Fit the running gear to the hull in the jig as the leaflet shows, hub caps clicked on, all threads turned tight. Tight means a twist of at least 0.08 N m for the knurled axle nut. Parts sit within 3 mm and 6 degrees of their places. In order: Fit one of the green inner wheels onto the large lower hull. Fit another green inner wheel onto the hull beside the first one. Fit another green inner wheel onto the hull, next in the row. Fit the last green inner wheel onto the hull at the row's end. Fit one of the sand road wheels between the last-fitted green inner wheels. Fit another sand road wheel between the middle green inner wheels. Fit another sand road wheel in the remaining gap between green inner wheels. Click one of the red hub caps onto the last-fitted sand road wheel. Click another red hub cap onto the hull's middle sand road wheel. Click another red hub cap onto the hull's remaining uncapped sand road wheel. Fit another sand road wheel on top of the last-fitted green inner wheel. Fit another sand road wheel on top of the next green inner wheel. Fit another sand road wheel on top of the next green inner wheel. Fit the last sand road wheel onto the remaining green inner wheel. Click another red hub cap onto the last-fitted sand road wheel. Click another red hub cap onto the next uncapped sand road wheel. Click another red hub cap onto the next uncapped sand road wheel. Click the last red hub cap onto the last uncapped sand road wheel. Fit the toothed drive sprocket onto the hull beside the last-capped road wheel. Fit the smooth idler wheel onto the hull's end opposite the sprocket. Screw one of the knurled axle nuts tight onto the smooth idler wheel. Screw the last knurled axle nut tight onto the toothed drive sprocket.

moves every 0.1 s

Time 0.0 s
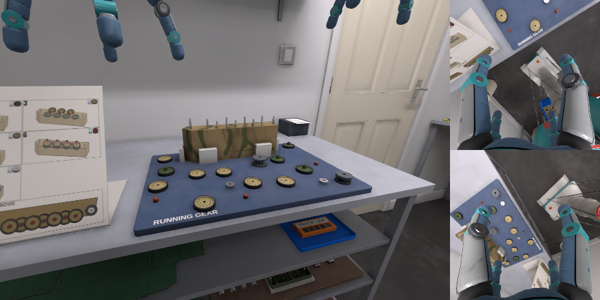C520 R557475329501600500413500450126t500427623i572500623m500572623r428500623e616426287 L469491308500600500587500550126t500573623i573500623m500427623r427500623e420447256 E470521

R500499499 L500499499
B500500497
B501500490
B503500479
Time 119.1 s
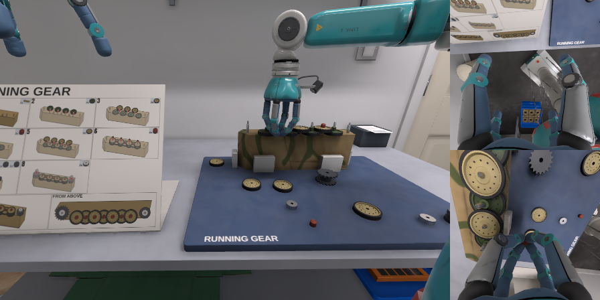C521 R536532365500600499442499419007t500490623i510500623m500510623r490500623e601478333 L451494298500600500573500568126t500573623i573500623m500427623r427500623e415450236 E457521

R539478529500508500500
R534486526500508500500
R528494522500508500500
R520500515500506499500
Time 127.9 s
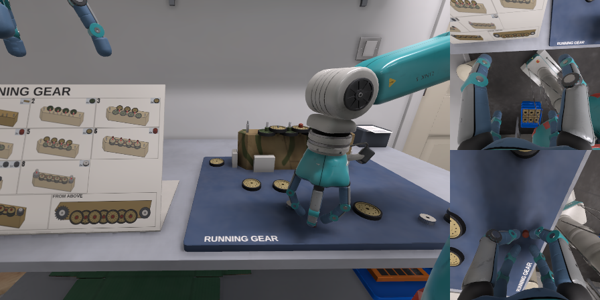C521 R541560320500600500451500413025t500481623i519500623m500519623r481500623e610484327 L451494297500600500573500568126t500573623i573500623m500427623r427500623e415450236 E457521

R501499499
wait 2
R502501500
R503502500
R503503500
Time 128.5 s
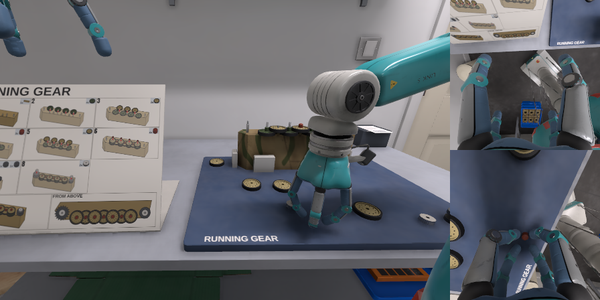C521 R542561320500600500451500413025t500481623i519500623m500519623r481500623e610484326 L451494298500600500573500568126t500573623i573500623m500427623r427500623e415450236 E457521

R501504500
R500504499
R500503499
R501503500
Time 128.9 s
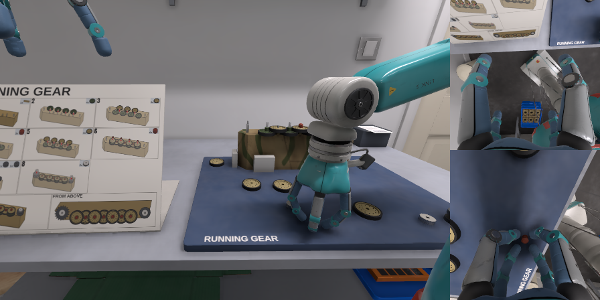C521 R542563320500600500451500413025t500481623i519500623m500519623r481500623e610486326 L451494297500600500573500568126t500573623i573500623m500427623r427500623e415450236 E457521

R501503500
R500504499
R500504499
R501498499
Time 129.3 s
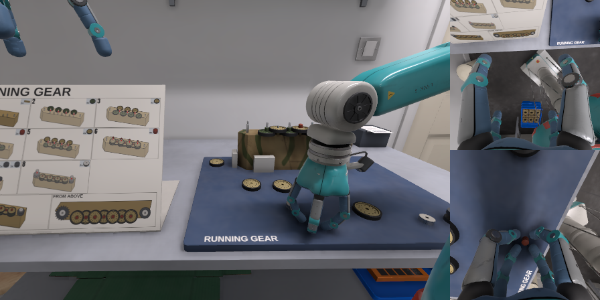C521 R542564320500600500451500413024t500481623i519500623m500518623r481500623e610487326 L451494297500600500573500568126t500573623i573500623m500427623r427500623e415450236 E457521

Rm500501500
R500499500
hold
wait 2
Rt500504500i495500500m500495500r505500500
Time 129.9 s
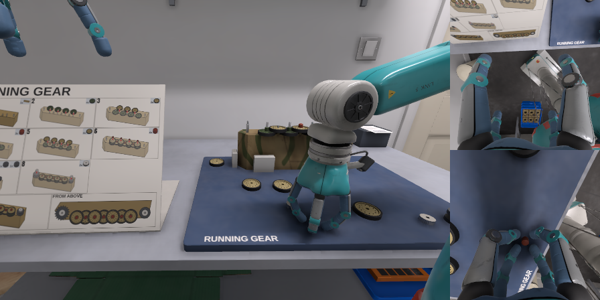C521 R542564320500600500451500413025t500481623i519500623m500519623r481500623e610486326 L451494298500600500573500568126t500573623i573500623m500427623r427500623e415450236 E457521

hold
Rt500504500i495500500m500495500r506500500
Rt500504500i494500500m500495500r506500499
Rt500504500i494500500m500495500r506500500
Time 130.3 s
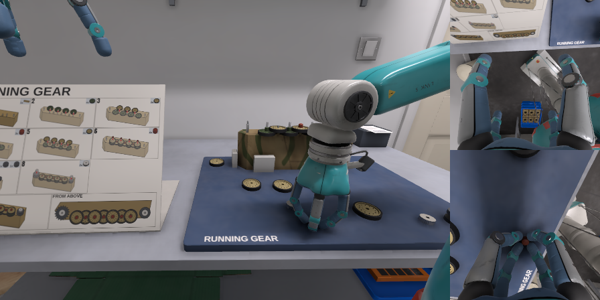C521 R542564320500600500451500413014t500486623i513500624m500513623r487500623e610486326 L451494298500600500573500568126t500573623i573500623m500427623r427500623e415450236 E457521

Rt500504500i494500500m500495500r506500500
Rt500504500i494500499m500494500r506500500
Rt500505500i498500499m500499499r501500499
Rt500503498i492500496m500494496r507500496
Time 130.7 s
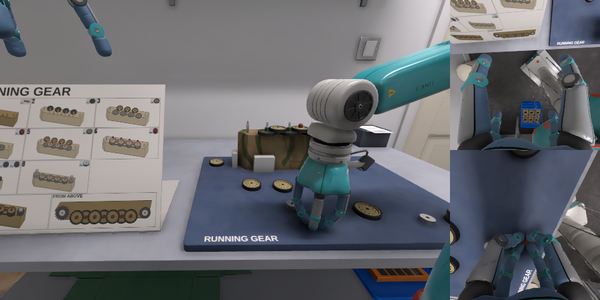C521 R542564320500600500451500413009t500489624i512500624m500512624r489500624e610486326 L451494298500600500573500568126t500573623i573500623m500427623r427500623e415450236 E457521

Rt500506495i486500492m500488492r513500492
Rt500509493i482500489m500483490r518500489
Ri483500490m500485491r517500490
Rt500509496m500485492r516500491
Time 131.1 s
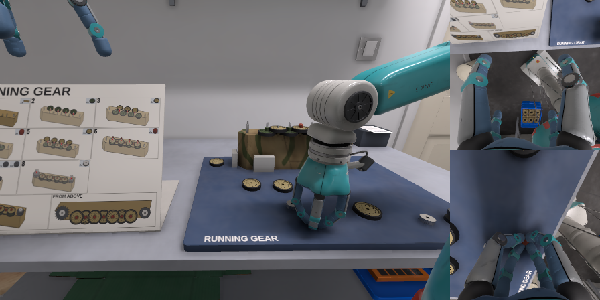C521 R542564320500600500451500413007t500490622i510500623m500510623r490500623e610486326 L451494298500600500573500568126t500573623i573500623m500427623r427500623e415450236 E457521

Rt500508496
hold
hold
hold
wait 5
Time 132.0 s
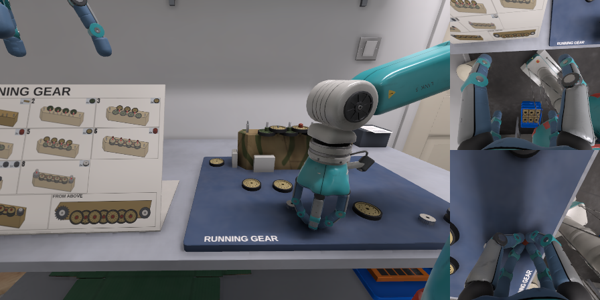C521 R542564320500600500451500413007t500490622i510500623m500510623r490500623e610486326 L451494298500600500573500568126t500573623i573500623m500427623r427500623e415450236 E457521

R500494499
R500488501
R499481509500502500500
R499476519500504500500
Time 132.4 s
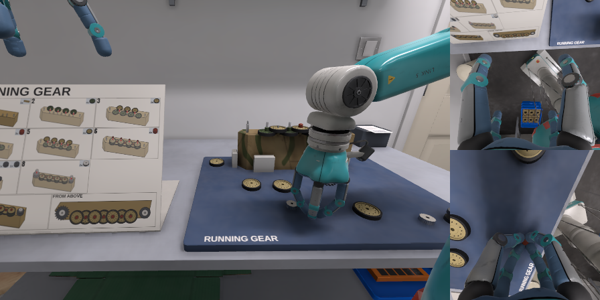C521 R542558323500600500449500414007t500490622i510500623m500510623r490500623e610482326 L451494298500600500573500568126t500573623i573500623m500427623r427500623e415450236 E457521

R499475529500505500500
R498474537500505500500
R497474541500505500500
R497474541500504500500
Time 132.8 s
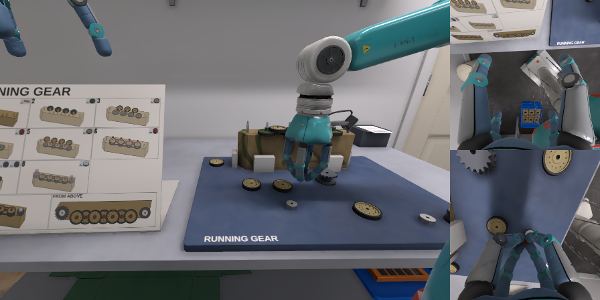C521 R540548339500600499443500418007t500490622i510500623m500510623r490500623e609474327 L451494298500600500573500568126t500573623i573500623m500427623r427500623e415450236 E457521

R498474541500504500500
R498474541500505500500
R498475540500505500500
R497474540500504500500
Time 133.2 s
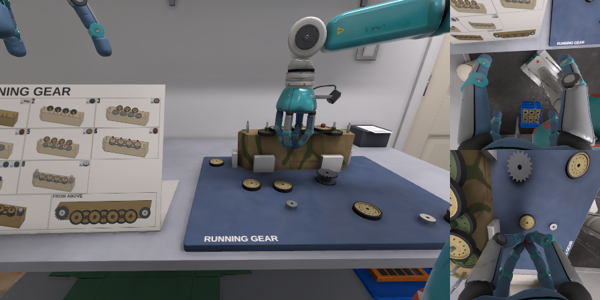C521 R539537357500600499437499422007t500490622i510500623m500510623r490500623e606474329 L451494298500600500573500568126t500573623i573500623m500427623r427500623e415450236 E457521

R497475540500504500500
R498476540500505500500
R498481536500505500500
R499488529501504500500
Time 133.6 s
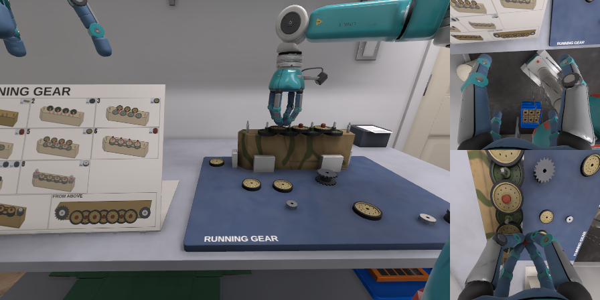C521 R538528372500600498433498426007t500490622i510500623m500510623r490500623e599478334 L451494298500600500573500568126t500573623i573500623m500427623r427500623e415450236 E457521

R499494521501503500500
R500498513
R500501506
R501503502501501500500
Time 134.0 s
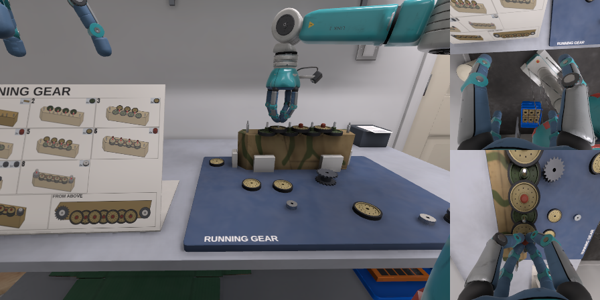C521 R537528379499600498431498428007t500490622i510500623m500510623r490500623e596480336 L451494298500600500573500568126t500573623i573500623m500427623r427500623e415450236 E457521

R501503500
R501502499
hold
hold
hold
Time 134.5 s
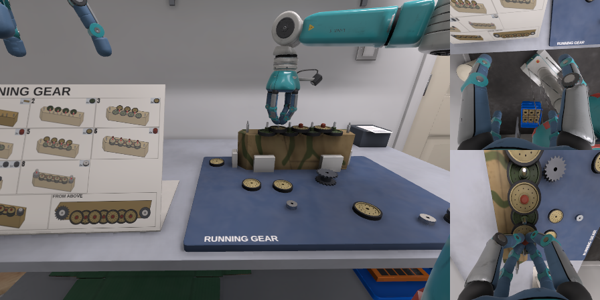C521 R538529379499600499430499428007t500490622i510500623m500510623r490500623e596481336 L451494298500600500573500568126t500573623i573500623m500427623r427500623e415450236 E457521

R500499500t500513492i478500486m500480487r521500486
R500501500t500514491i477500485m500479486r523500485
R500502500
R500503499m500478486
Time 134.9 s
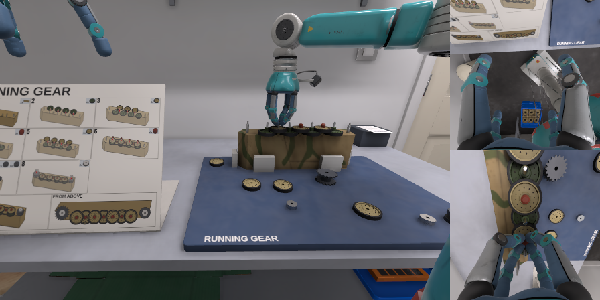C521 R537530379499600499430499428006t500490622i510500623m500510623r491500623e596481336 L451494298500600500573500568126t500573623i573500623m500427623r427500623e415450236 E457521

R500503499
R500504499
R501504499
R500504500
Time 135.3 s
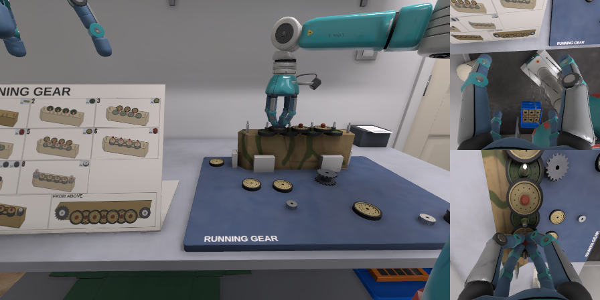C521 R537531379499600499430499428006t500490622i510500623m500510623r491500623e596482336 L451494297500600500573500568126t500573623i573500623m500427623r427500623e415450236 E457521

R500505500
R501507499
R501509499
R500511500
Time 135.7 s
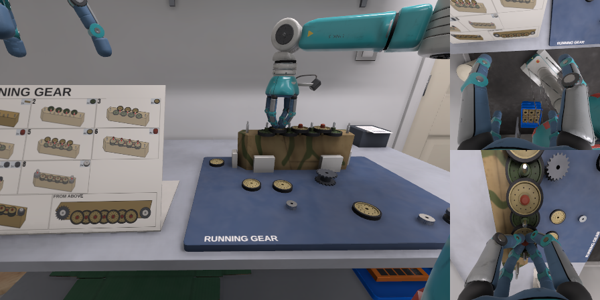C521 R537532380499600500430499428006t500490622i510500623m500510623r491500623e596482337 L451494297500600500573500568126t500573623i573500623m500427623r427500623e415450236 E457521

R501512500
R501500500
hold
hold
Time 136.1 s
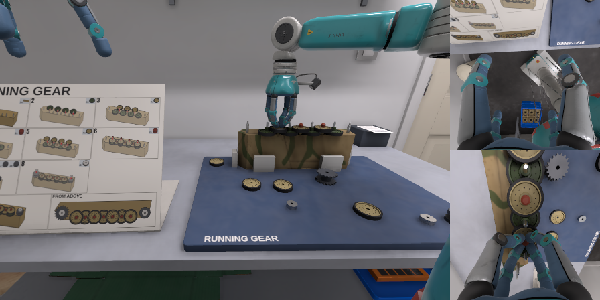C520 R539529381499600499429499429006t500490622i510500623m500510623r491500623e597480337 L451492300500600500574500567126t500573623i573500623m500427623r427500623e414448239 E457521

hold
hold
Rt500513492i476500484
R500500499t500509495i484500491m500485491r516500491
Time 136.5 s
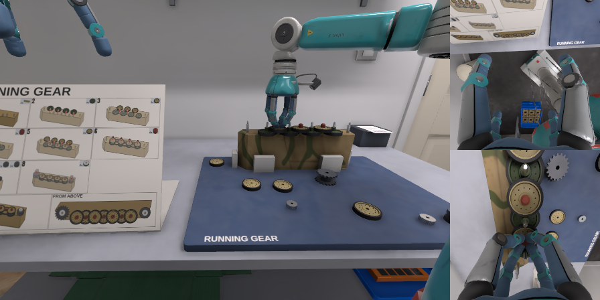C521 R537531379499600499430499428006t500490622i510500623m500510623r491500623e596482336 L451494297500600500573500568126t500573623i573500623m500427623r427500623e415450236 E457521

R500499499t500502499i496500498m500496498r504500498
Rt500499500i501500500m500501500r499500500
Rt500498500i502500500m500502500r498500500
R501498499t500498500i502500500m500503500r498500500
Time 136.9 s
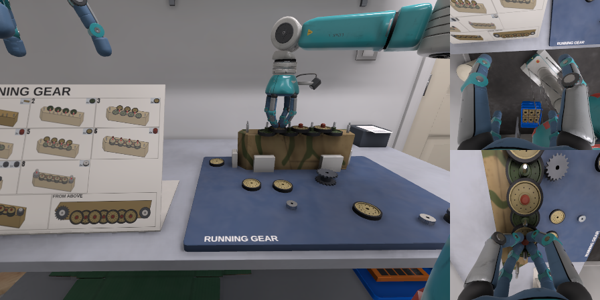C521 R537531379499600499430499428010t500488622i512500624m500511623r489500623e596482336 L451494298500600500573500568126t500573623i573500623m500427623r427500623e415450236 E457521

R501495499
R500492500
R500491500i502500500m500502500r497500500
R500493499t500499501
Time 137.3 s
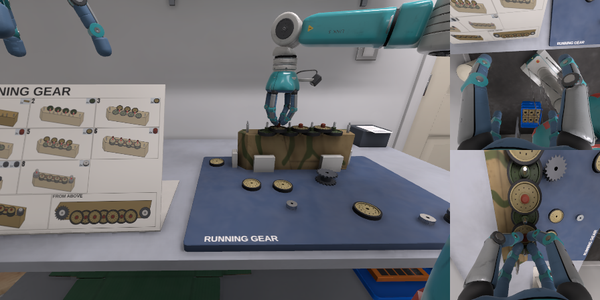C521 R537529379499600499430499428014t500487622i514500624m500514623r486500623e596481336 L451494298500600500573500568126t500573623i573500623m500427623r427500623e415450236 E457521

hold
Rt500498501
R501498500t500499500
hold
Rt500505500i494500500m500495500r506500500
R500498499
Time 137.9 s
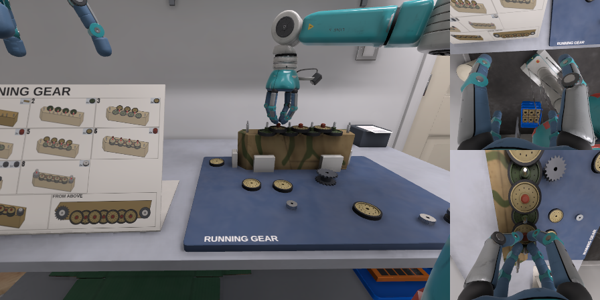C521 R537528379499600499430499428012t500488623i513500624m500513623r487500624e596481336 L451494298500600500573500568126t500573623i573500623m500427623r427500623e415450236 E457521

Rt500505500i493500499m500495500r506500499
Rt500505500i493500499m500495500r507500499
R501499499t500505500i494500500m500495500
R501500499t500505500i495500500m500494500r505500500
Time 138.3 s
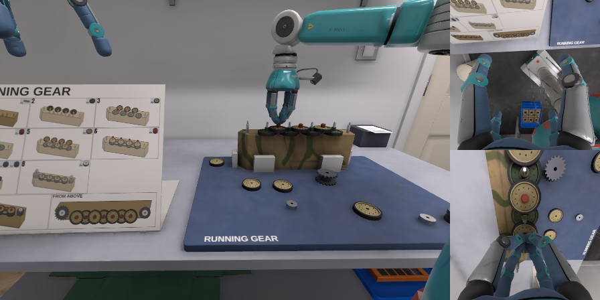C521 R537528379499600499430499428003t500492624i507500625m500509624r492500624e596481336 L451494298500600500573500568126t500573623i573500623m500427623r427500623e415450236 E457521

R501500500t500503499i497500499m500496499r503500499
R501502500t500506497i491500495m500492496r508500496
R500503499t500507496i490500495m500491495r509500495
R500504499t500509495i487500493m500488493r512500493
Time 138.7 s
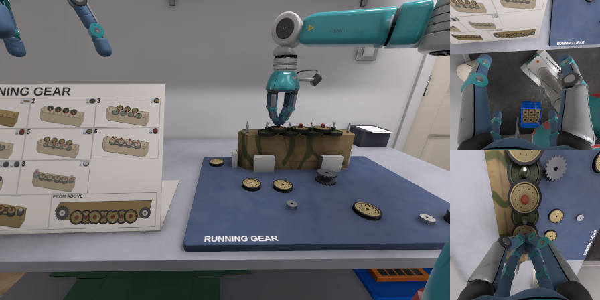C521 R537529379499600499430499428001t500493624i507500624m500507624r493500624e596481336 L451494297500600500573500568126t500573623i573500623m500427623r427500623e415450236 E457521

R500505499m500489494r512500494
R501507500r511500494
R501508500
R500499500500500500500
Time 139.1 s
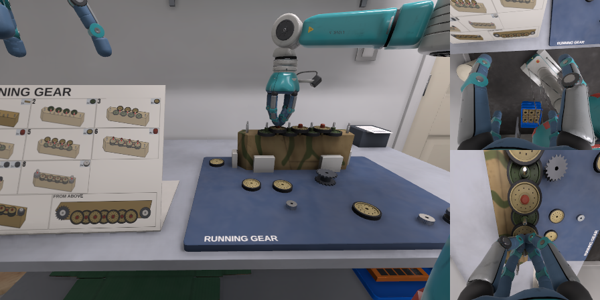C521 R537530380499600500430499428000t500493624i507500624m500507624r493500624e596481337 L451494298500600500573500568126t500573623i573500623m500427623r427500623e415450236 E457521

hold
hold
hold
hold
hold
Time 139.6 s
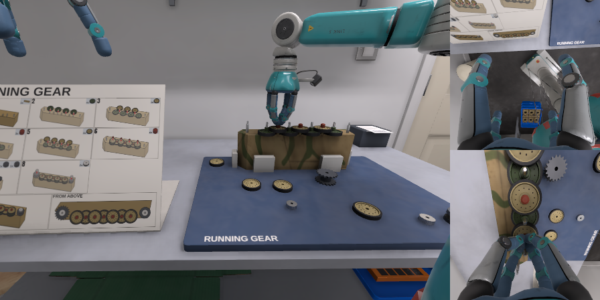C521 R537529379499600499430499428000t500493624i507500624m500507624r493500624e596481336 L451494298500600500573500568126t500573623i573500623m500427623r427500623e415450236 E457521

R500500499499500500500t500507496i490500494m500490495r510500495
R500498499t500504498i495500497m500495498r505500498
R500495500500498500500t500499499i502500499m500501499r499500499
R499491500500496500500t500491499i510500499m500509499r491500499
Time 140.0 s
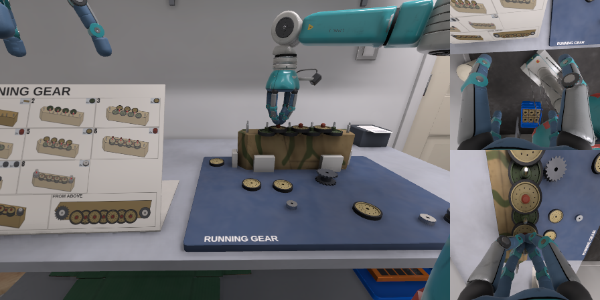C520 R539526381499600499431499428004t500492624i508500624m500509624r492500624e597479337 L451492300500600500574500567126t500573623i573500623m500427623r427500623e414448239 E457521

R492487501500490500500t500484499i517500499m500517499r483500499
R484487502500484500500t500477500i524500500m500524500r476500500
R473492505500481500500t500477500i524500500m500524500r475500500
R466496507501481500500r483500500
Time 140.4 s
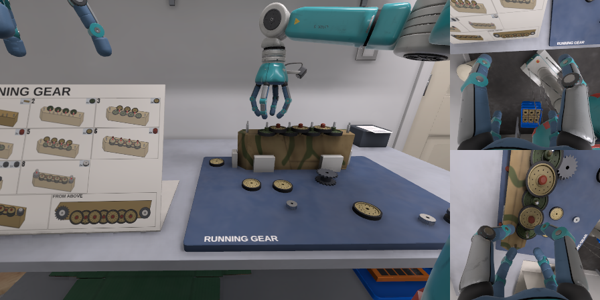C521 R528524381500600498451498413053t500466623i532500624m500532623r468500623e589482340 L451494298500600500573500568126t500573623i573500623m500427623r427500623e415450236 E457521

R463499507501481500500
R463499506501481500500
R463499506500481500500
R464499507500481500500
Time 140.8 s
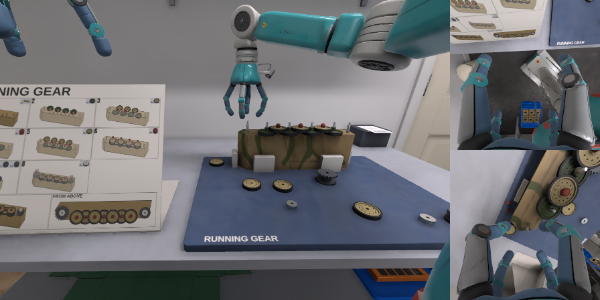C521 R512525384500600498478498402063t500462623i538500623m500538623r462500623e573486345 L451494298500600500573500568126t500573623i573500623m500427623r427500623e415450236 E457521

R465504507501481500500
R467511506501480501500
R474520504501480501500
R480527503501481500500
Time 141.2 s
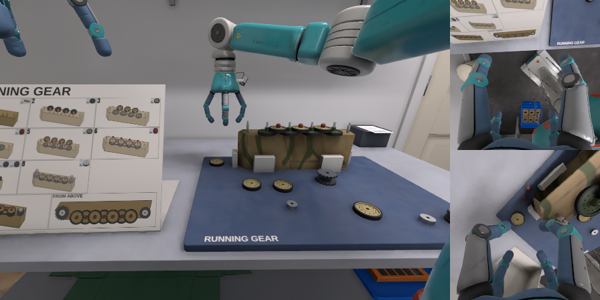C521 R499532387500600499508499400063t500462623i538500623m500538623r462500623e558488346 L451494298500600500573500568126t500573623i573500623m500427623r427500623e415450236 E457521

R485532503501481500500
R489534502501481500500
R493536501500481500500
R495536500500481501500
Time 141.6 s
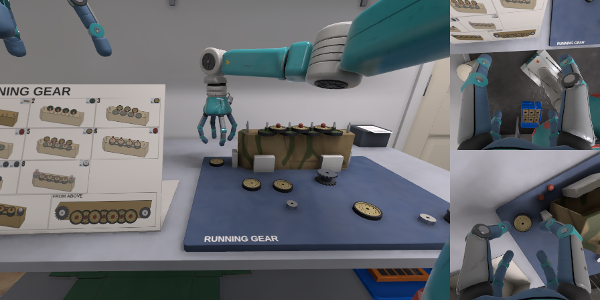C520 R496543390501600499532499405063t500462623i538500623m500538623r462500623e553492346 L451492300500600500574500567126t500573623i573500623m500427623r427500623e414448239 E457521

R497532500501481501500
R498526500501482500500
R499520500500486500500
R500513500500492500500
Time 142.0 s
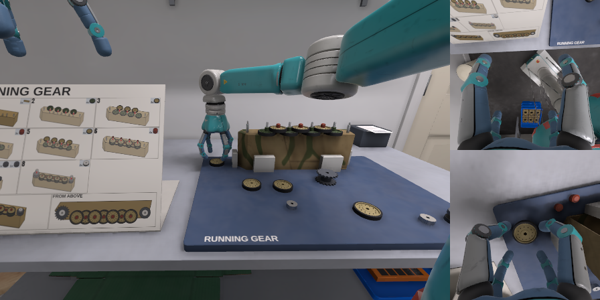C520 R495556390501600499555499417063t500462623i538500623m500538623r462500623e551497345 L451492300500600500574500567126t500573623i573500623m500427623r427500623e414448239 E457521

R500507499
R500504499
hold
hold
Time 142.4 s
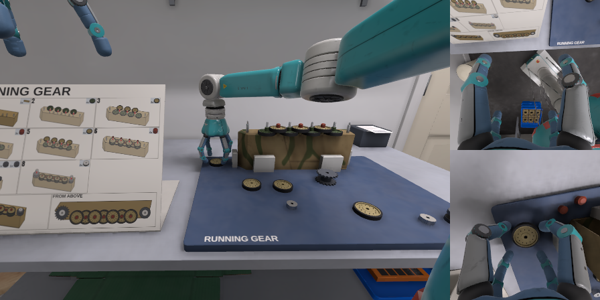C521 R492561388501600499558499419063t500462623i538500623m500538623r462500623e549500343 L451494298500600500573500568126t500573623i573500623m500427623r427500623e415450236 E457521

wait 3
R501501500
R501503500
R501504499
R501504499
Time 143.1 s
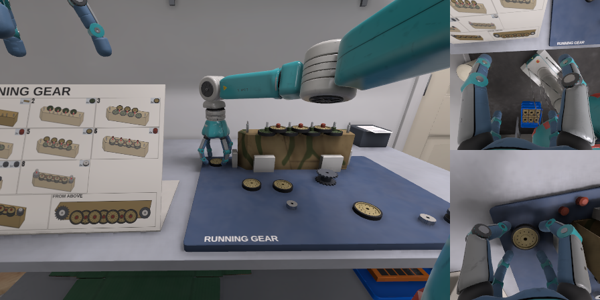C520 R495560390501600499557499418063t500462623i538500623m500538623r462500623e550499344 L451492300500600500574500567126t500573623i573500623m500427623r427500623e414448239 E457521

R501504500
R501504500
R500504499
R500504499
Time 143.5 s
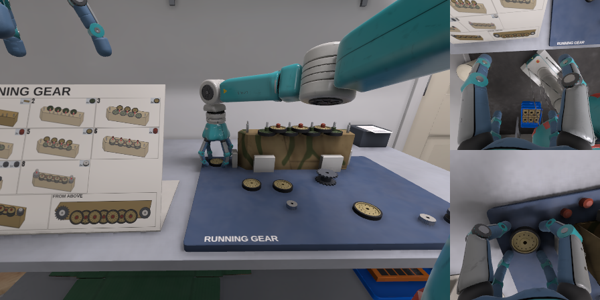C521 R493564388500600499558499419063t500462623i538500623m500538623r462500623e548501343 L451494297500600500573500568126t500573623i573500623m500427623r427500623e415450236 E457521

R501498499
hold
hold
R500498499
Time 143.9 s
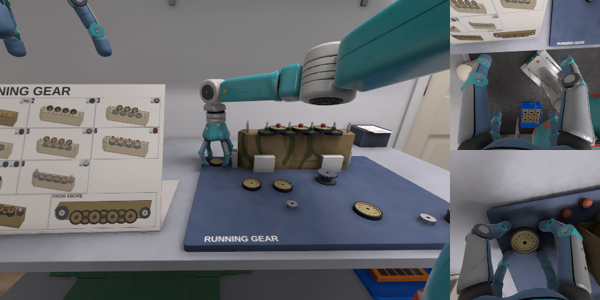C520 R495562390501600499557499418063t500462623i538500623m500538623r462500623e549499344 L451492300500600500574500567126t500573623i573500623m500427623r427500623e414448239 E457521

hold
hold
Rt500505500i495500500m500495500r505500500
hold
Rt500505500i495500500m500495500r505500500
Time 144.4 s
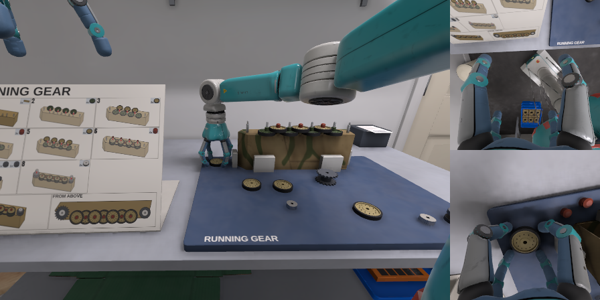C520 R495562390501600499557499418057t500465623i535500623m500535623r465500623e549499344 L451492300500600500574500567126t500573623i573500623m500427623r427500623e414448239 E457521

Rt500505500i495500500m500495500r505500500
Rt500505500i495500500m500495500r505500500
Rt500505500i495500500m500495500r505500500
Rt500505500i495500500m500495500r505500500
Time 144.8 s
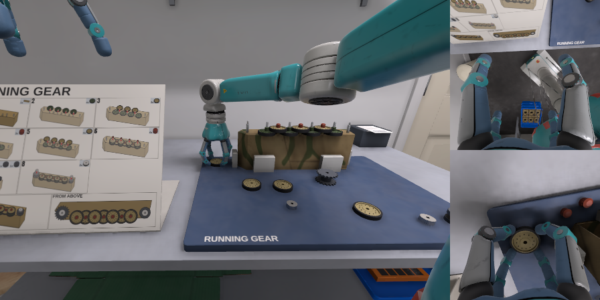C520 R495562390500600499557499418046t500471624i530500623m500530623r470500623e549499344 L451492300500600500574500567126t500573623i573500623m500427623r427500623e414448239 E457521

Rt500502499i498500499m500498499r502500499
Rt500505498i492500498m500492498r508500498
Rt500509496i487500495m500486495r513500495
Rt500511496i485500494m500484494r516500494
Ri485500495
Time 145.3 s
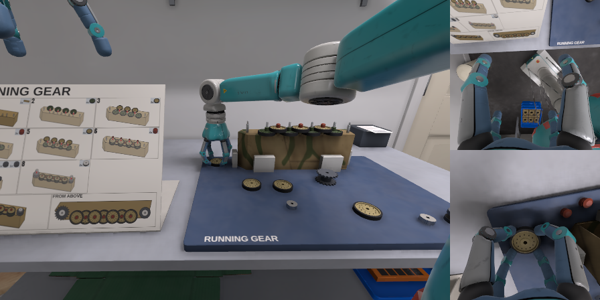C520 R495562390501600499557499418044t500472623i529500623m500529623r471500623e549499344 L451492300500600500574500567126t500573623i573500623m500427623r427500623e414448239 E457521

Rm500485495
hold
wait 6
R500493499
R500485499
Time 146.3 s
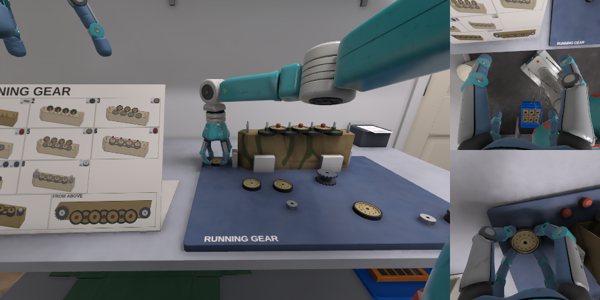C520 R495561390501600499557499418044t500472623i529500623m500529623r472500623e549499344 L451492300500600500574500567126t500573623i573500623m500427623r427500623e414448239 E457521

R501474500
R501464500500503500500
R502453499500515500500
R505447498500527500500
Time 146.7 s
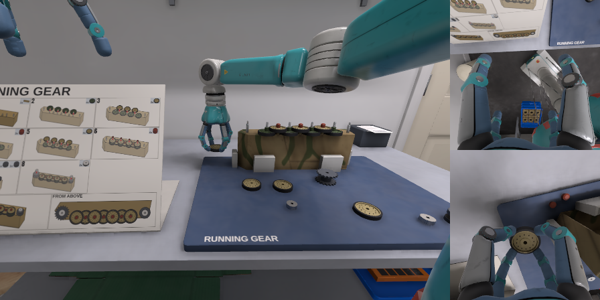C520 R495547390501600499549499413044t500472623i529500623m500529623r472500623e552493346 L451492300500600500574500567126t500573623i573500623m500427623r427500623e414448239 E457521

R512446496500533501500
R520451494499535501500
R531458492499535500500
R540468489499534500500
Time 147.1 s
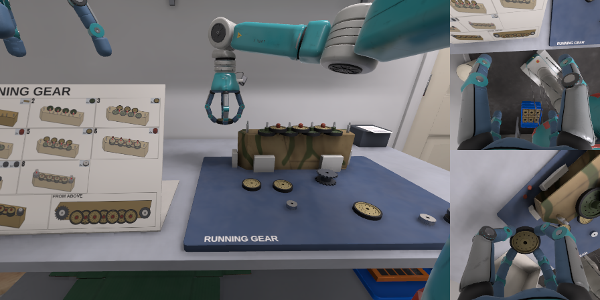C520 R503526388500600500500500400044t500472623i529500623m500529623r472500623e562484347 L451492300500600500574500567126t500573623i573500623m500427623r427500623e414448239 E457521

R547482487499534500500
R550493487499535500500
R545499488499535500500
R537500490499533499500e534495489
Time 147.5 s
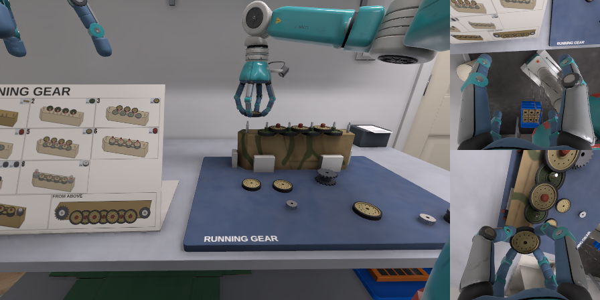C521 R520523382499600500457499410044t500472623i529500623m500529623r472500623e582483342 L451494298500600500573500568126t500573623i573500623m500427623r427500623e415450236 E457521

R526500493499524499500e523499491
R516501496499514500500e516498493
R508502498500506500500e507499497
R503503499500502500500e502502499
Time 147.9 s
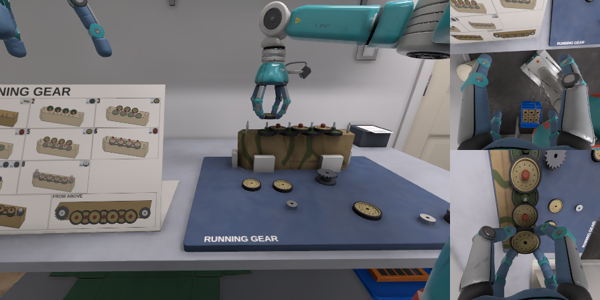C521 R530525379500600499431499428044t500472623i529500623m500529623r472500623e590482339 L451494298500600500573500568126t500573623i573500623m500427623r427500623e415450236 E457521

R500503499e500502500
R500502499
R500500500
hold
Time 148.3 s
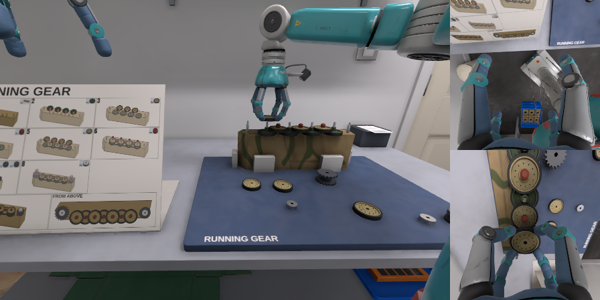C520 R532524381499600499429499429044t500472623i529500623m500529623r472500623e591480340 L451492300500600500574500567126t500573623i573500623m500427623r427500623e414448239 E457521

hold
hold
R501500499
R501502499
R501503500
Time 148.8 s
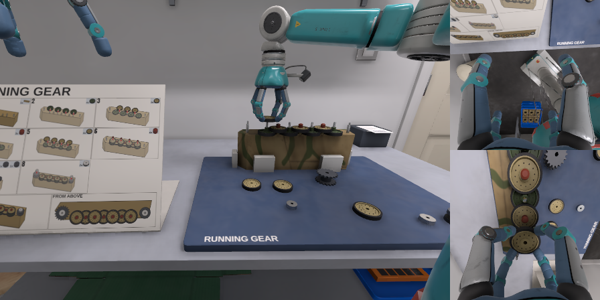C521 R530527379499600499430499428044t500472623i529500623m500529623r472500623e590482339 L451494298500600500573500568126t500573623i573500623m500427623r427500623e415450236 E457521

R501504500
R501504499
R500504499
R501505500
